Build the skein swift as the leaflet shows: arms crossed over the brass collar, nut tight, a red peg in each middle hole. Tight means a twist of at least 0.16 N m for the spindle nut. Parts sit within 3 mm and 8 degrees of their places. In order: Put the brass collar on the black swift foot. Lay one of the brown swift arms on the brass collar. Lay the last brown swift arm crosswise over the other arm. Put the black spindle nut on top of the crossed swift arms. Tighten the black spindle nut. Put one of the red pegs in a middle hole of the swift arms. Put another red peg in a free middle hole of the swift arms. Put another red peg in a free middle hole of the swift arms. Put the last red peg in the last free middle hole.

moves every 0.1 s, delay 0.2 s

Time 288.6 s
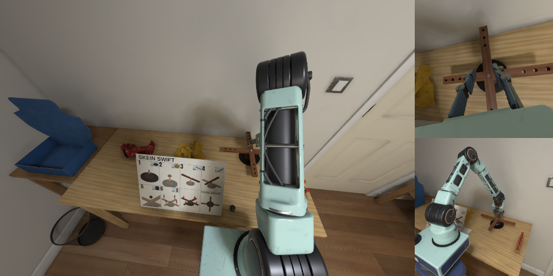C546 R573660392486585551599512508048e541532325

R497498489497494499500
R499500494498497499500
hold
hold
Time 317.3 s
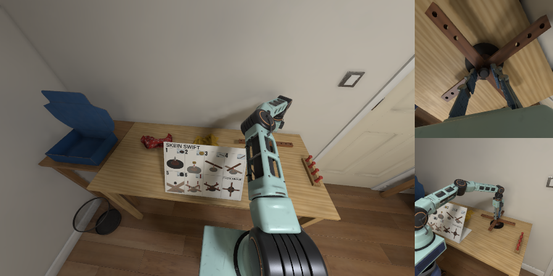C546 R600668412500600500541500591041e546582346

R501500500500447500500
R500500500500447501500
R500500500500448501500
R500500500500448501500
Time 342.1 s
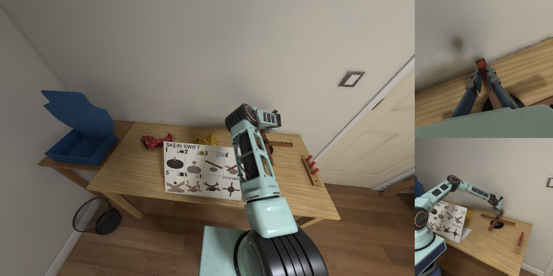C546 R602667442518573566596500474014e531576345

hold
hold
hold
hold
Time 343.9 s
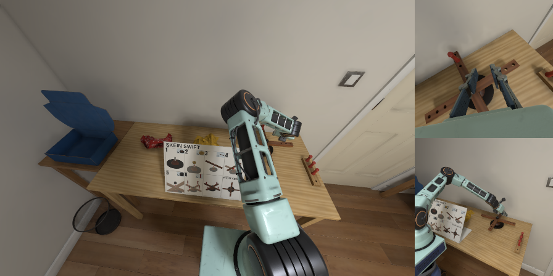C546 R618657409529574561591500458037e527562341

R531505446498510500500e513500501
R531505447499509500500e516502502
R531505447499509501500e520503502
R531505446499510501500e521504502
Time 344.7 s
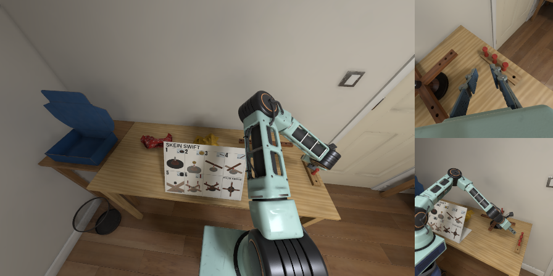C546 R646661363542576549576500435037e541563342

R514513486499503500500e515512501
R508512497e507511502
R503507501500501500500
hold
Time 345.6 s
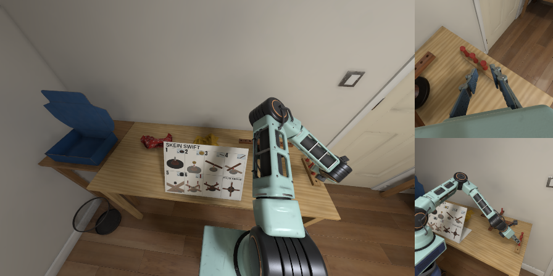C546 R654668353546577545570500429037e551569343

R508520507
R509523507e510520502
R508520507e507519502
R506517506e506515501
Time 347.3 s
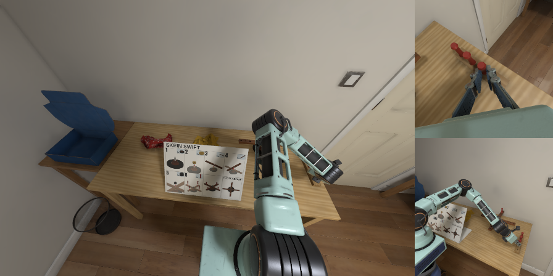C546 R660681358546577545570500429014e556581344

hold
R500491500
R499482500
R494476500
R487473501e485477498
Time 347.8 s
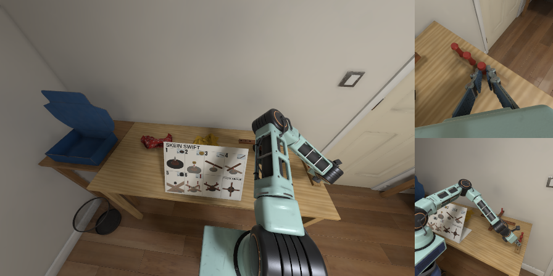C546 R660680358546576545570500429014e556580344

R473476503500499500500e472478499
R459481506500498500500e462479499
R451485514500495500500e457481498
R449487522499491500500e459483495
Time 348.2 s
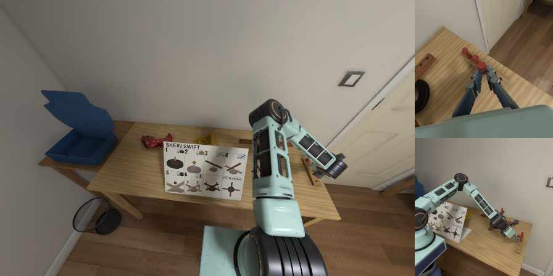C546 R653669358545576546571500429014e549569343

R449488528499488500500e462484493
R450488532500486501500e466484492
R452489533500486501500e470486491
R452490534500485501500e472486490
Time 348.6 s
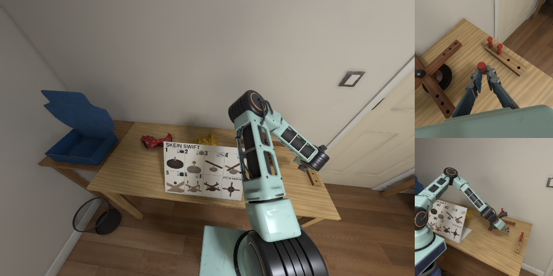C546 R631663366540577550579499438014e530562341

R452489535500485500500e474488489
R452489536501485500500e477487488
R453490536501485500500e479488488
R453491535500486501500e481491489
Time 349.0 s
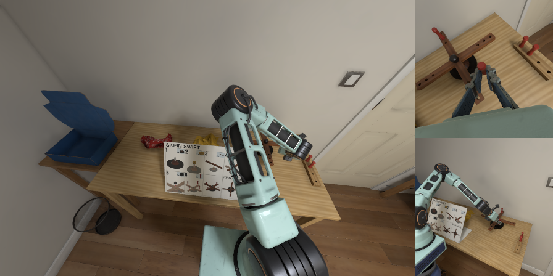C546 R610658380528577557590500456014e517556336

R452492536500487501500e482493490
R453495535500488500500e483495491
R454499534500490500500e484499493
R457502532500492500500e485503495
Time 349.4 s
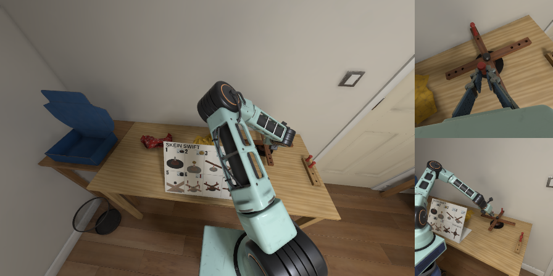C546 R589654395515577562597500476014e508551331

R464507527500494500500e488507498
R473512520501496500500e492511501
R485514511501497501500e495512503
R494512504
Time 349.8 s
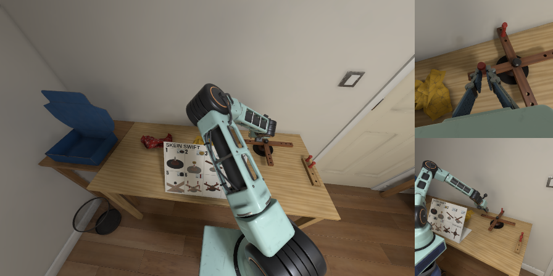C546 R571655409508577563599499488014e502552329

R500507500
hold
R500500500
hold
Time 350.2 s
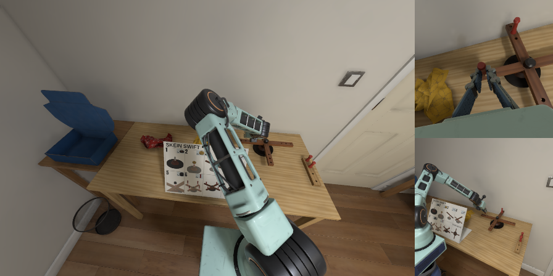C546 R566660412505577564600500491014e501556330

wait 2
R500505499
R500510498
R500510498
R500508499
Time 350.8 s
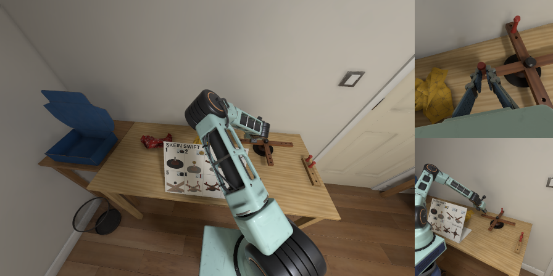C546 R566661412505577564600500491014e501557330

R499506499
R499505500
R500505500
R501506500
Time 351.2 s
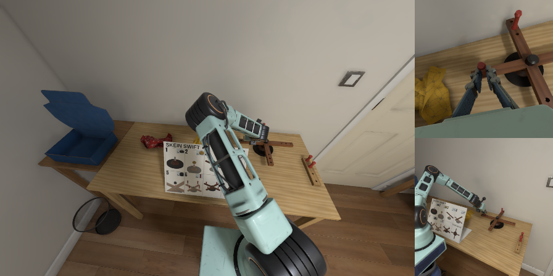C546 R566664411505577564600500491014e501559331

R500507500
R500507500e498507502
Re497506501
R500501500
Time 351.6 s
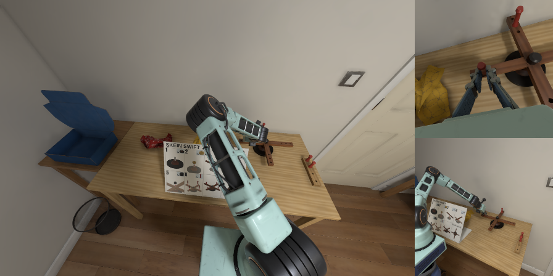C546 R566667411505577564600500491014e501561332

hold
hold
R500500500500500500520
hold
hold
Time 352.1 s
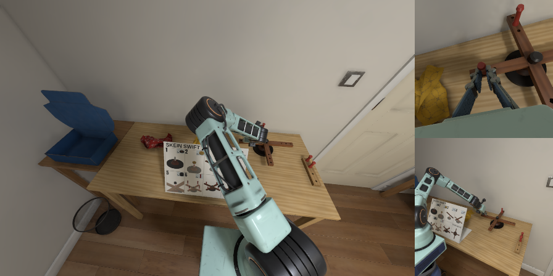C546 R566668411505577564600500491014e500563332

hold
hold
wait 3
R500492497
R500483493
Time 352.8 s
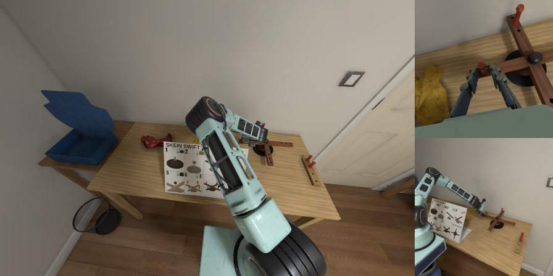C546 R566668411505577564600500491034e500563332

R503476489
R510476487499501500503e504481493
R525484486e512489501
R539494485500502500500e522499510
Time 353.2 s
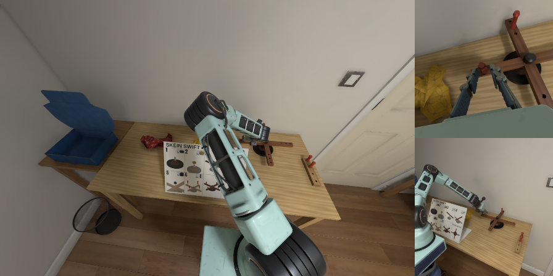C546 R567661408506577564600500491034e500557330

R551502484500504500500e531508516
R555506483500505500500e533511517
R556506479501508500500e532511515
R555505475501512500500e528509511
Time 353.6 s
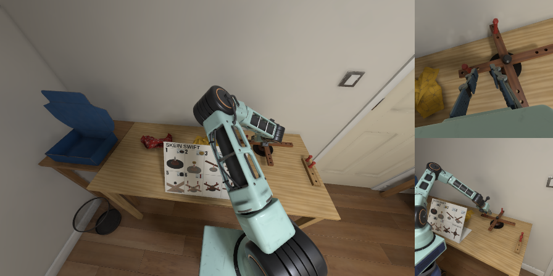C546 R582658402508577563599500487037e508555333

R553503471501516499500e522507508
R553501468502519499500e518505506
R551500467502521499500e517505505
R551501466501521499500e518504504
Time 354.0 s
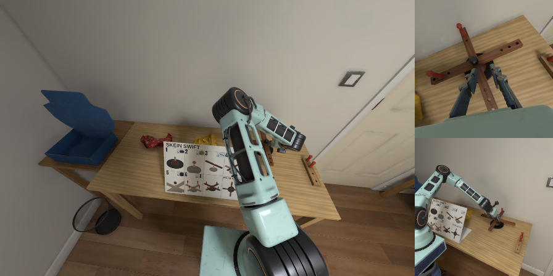C546 R607660392519576562596500471037e521559338

R552501465501519498500e521506505
R551503467501517498500e525509505
R549504470500513499500e529510505
R547506472500511499500e532512504
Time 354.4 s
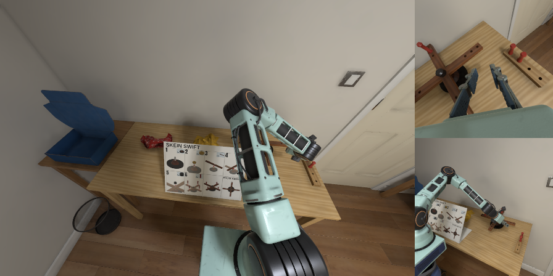C546 R630660377537574556583501444037e530561341

R541509478500508499500e531514503
R532512486500505500500e525515503
R519512494500503500500
R510511499
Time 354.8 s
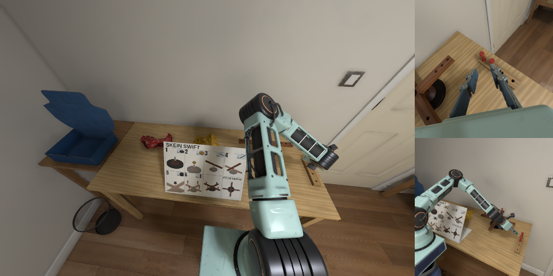C546 R650663366547574549572500431037e543566343

R503506502
hold
hold
hold
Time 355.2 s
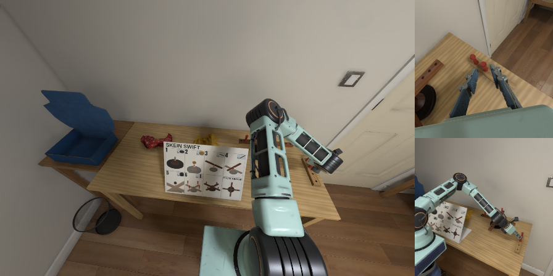C546 R656667365548574548570500429037e548571344

R503507502
R505515505
R507521507
R508522507e509520502
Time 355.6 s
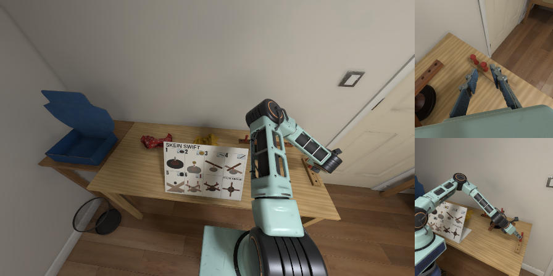C546 R656668365548573548570500429037e549571344

R508521506e507521502
R506517505
R504511504
R503507503
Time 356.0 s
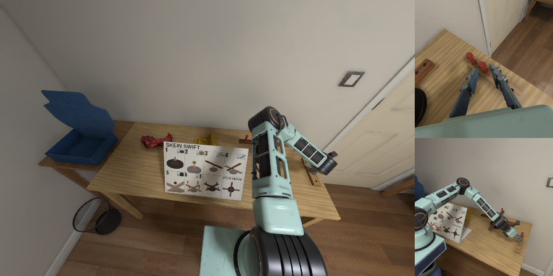C546 R660677368548574548571500429037e552579345

hold
R500501500
hold
hold
